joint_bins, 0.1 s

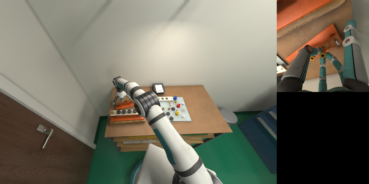R joints -54 68 51 0 61 15, 478 586 946, 0 0 -100, 78 63 0, 14, tips 0 -15 146, 95 -31 143, 9 12 146, -9 12 146, -89 -29 145. Torso joints 796. Base. Camera 14 221 1738, 60 25 -76, 39 -92 0

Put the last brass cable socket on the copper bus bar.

128 129 128 128 127 128 0 128 128 128 128 128 128 128 128 128 128 128 128 128 128 128 128 128 128 128
